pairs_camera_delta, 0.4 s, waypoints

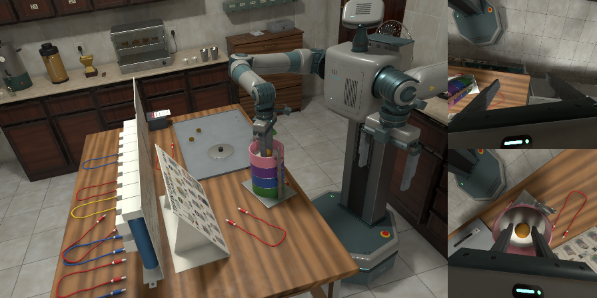R 170 20 1303, 11 84 53, -46 52 -72, 50. L 454 69 939, 11 84 54, 49 42 -76, 128. Base. Camera 915, -11 -84 -53

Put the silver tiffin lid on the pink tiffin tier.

R: position x=-2 y=-17 z=-10 | L: position x=+0 y=+0 z=+0 rotation rx=-0.1 ry=+0.0 rz=+0.0 | base forward=+0 left=+0 turn_left=+0.0
